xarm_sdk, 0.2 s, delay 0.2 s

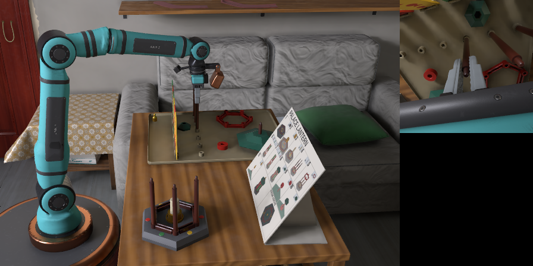R 567 378 160, 0 0 -100, -29 96 0, 12. Base. Camera 944 -1379 931, -18 87 -46, 98 21 0
arm.set_servo_cartesian([567.1, 377.6, 159.8, -179.8, 0.0, -163.2])
arm.set_gripper_position(94)
base.move(0.0, 0.0, 0.0)

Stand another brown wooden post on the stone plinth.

arm.set_servo_cartesian([574.9, 340.0, 193.2, -179.9, 0.1, -163.2])
arm.set_gripper_position(1)
base.move(0.0, 0.1, 0.0)
